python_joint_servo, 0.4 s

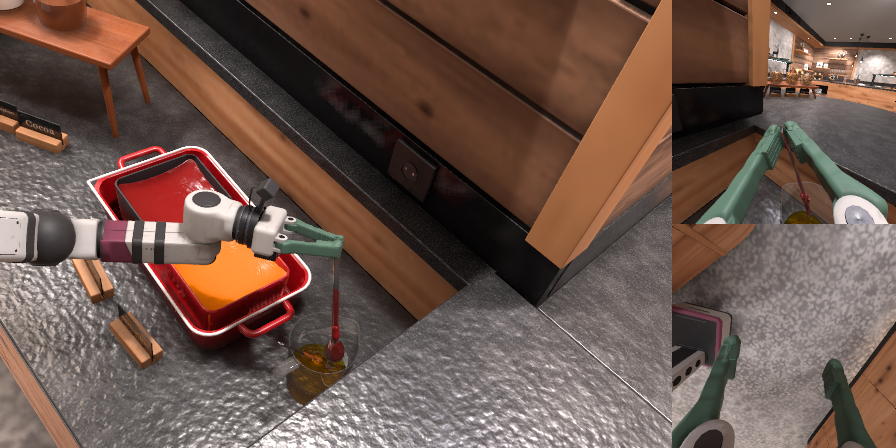R joints 26 57 67 53 -101 -12, 411 -569 171, 0 0 -100, 0 -100 0, 100. L joints 16 41 68 -38 19 -82, 607 433 307, 99 -16 4, -16 -93 34, 2. Torso joints 735. Camera 519 -242 1082, 8 68 -73, 99 5 16
right.servo_j([0.447, 0.998, 1.170, 0.919, -1.769, -0.208])
right.gripper.move(0.100)
left.servo_j([0.273, 0.718, 1.184, -0.661, 0.337, -1.431])
left.gripper.move(0.002)
torso.move(0.735)

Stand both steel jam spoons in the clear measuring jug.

right.servo_j([0.446, 0.999, 1.171, 0.921, -1.769, -0.208])
left.servo_j([0.294, 0.590, 0.980, -0.443, 0.465, -1.795])
left.gripper.move(0.000)
